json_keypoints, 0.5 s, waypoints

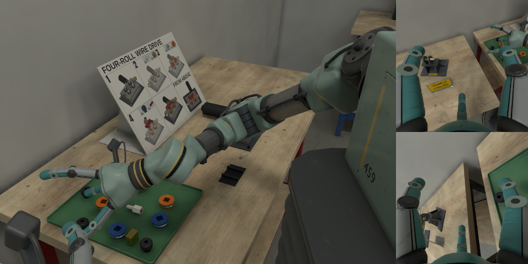R 604 -192 123, 91 8 -41, -41 -6 -91, 142, tips 0 -82 147, 71 41 147, -71 41 147. L 503 146 304, 69 -54 -47, -42 -84 35, 142, tips 0 82 147, 71 -41 147, -71 -41 147. Base. Camera 319 345 624, 4 -86 -51, -100 -5 0
{"right": {"points": [495.7, -201.8, 172.9, 637.6, -186.8, 197.2, 571.3, -196.8, 49.6], "thumb": [0.0, -81.9, 146.7], "index": [70.8, 40.8, 146.7], "middle": [-70.8, 40.8, 146.7]}, "left": {"points": [420.2, 211.8, 360.7, 469.2, 78.5, 332.2, 537.5, 214.3, 275.8], "thumb": [0.0, 82.0, 146.6], "index": [71.1, -41.0, 146.5], "middle": [-71.1, -41.0, 146.5]}, "base": [0.0, 0.0, 0.000]}

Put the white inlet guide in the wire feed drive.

{"right": {"points": [484.9, -210.5, 170.1, 626.9, -204.7, 142.6, 517.7, -270.0, 42.2], "thumb": [0.0, -81.8, 146.7], "index": [70.7, 40.7, 146.8], "middle": [-70.7, 40.7, 146.8]}, "left": {"points": [420.2, 211.5, 360.9, 469.2, 78.2, 332.5, 537.6, 214.0, 276.1]}, "base": [0.3, 0.0, 0.000]}
